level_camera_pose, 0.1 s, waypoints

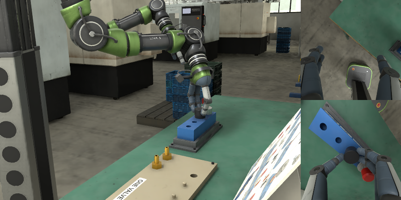R 158 304 984, 0 100 0, -33 0 95, 29, tips 0 -23 145, 12 22 146, -12 23 147. L 122 178 1344, 37 93 7, 9 4 -100, 126, tips 0 75 145, 12 -74 147, -12 -74 147. Base. Camera 397, -1 26 97, 100 3 0
R540576496500600500467500595029t500500500i500500500m500500500 L530545586537593507509504400126t500500500i500500500m500500500 B500500500

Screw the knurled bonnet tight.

R540576496500600500456500590029t500498500i500501500m500501500 L530544586536593507508504400126
